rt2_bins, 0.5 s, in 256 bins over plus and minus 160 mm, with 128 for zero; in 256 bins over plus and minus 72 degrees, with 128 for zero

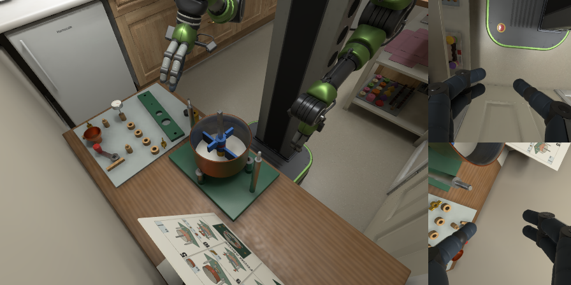R 486 -39 1059, 76 34 -56, 36 50 79, 61, tips 0 -40 145, 12 38 146, -12 38 146. L 152 220 726, 0 0 -100, -100 1 0, 36, tips 0 27 146, 12 -26 147, -12 -26 147. Base. Camera 725 387 1429, -39 -46 -80, -72 70 -4

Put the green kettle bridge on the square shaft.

0 126 92 102 78 158 175 132 128 128 128 128 128 128 128 128 128 128 128 128 128 128 128 181 128 128 128 128 128 128 128 128 128 128 128 128
